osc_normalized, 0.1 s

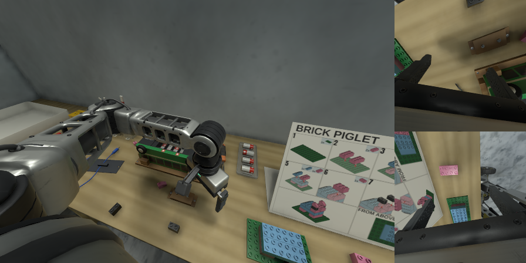R 309 -282 181, 1 0 -100, -97 -26 -1, 110. L 310 119 92, 0 0 -100, 40 92 0, 110. Base. Head 28 38. Camera 116 41 479, 70 38 -61, 47 -88 0

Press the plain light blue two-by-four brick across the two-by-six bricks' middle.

[0.000, 0.000, 0.000, 0.000, 0.000, 0.000, -0.99, 0.000, 0.000, 0.000, 0.000, 0.000, 0.000, -1.00, 0.004, 0.001, -0.060, 0.000, 0.000]
